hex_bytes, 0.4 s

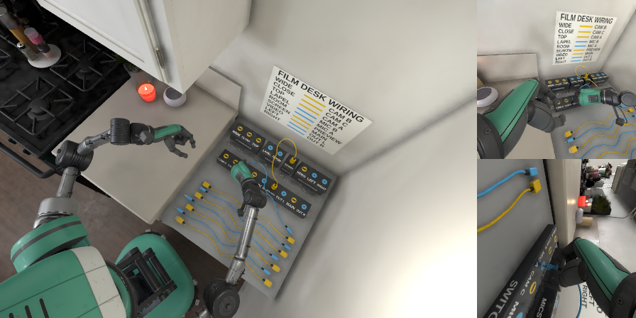R 109 964 332, 39 69 61, -84 0 54, 0, tips 16 37 124, 17 57 125, 7 45 62, -10 43 56, -22 42 51. L -106 766 321, 55 75 -37, -55 -1 -84, 15, tips 15 -26 124, 15 -68 125, 6 -43 74, -10 -40 66, -22 -39 60. Base. Camera 1028, 8 93 36, 100 -8 0

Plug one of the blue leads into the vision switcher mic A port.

81B7E1832800800800FFF7F17488767DF8B5887800800800800800800800800800800800800800800800D58800800800800800800800800800800800800800800800800800800
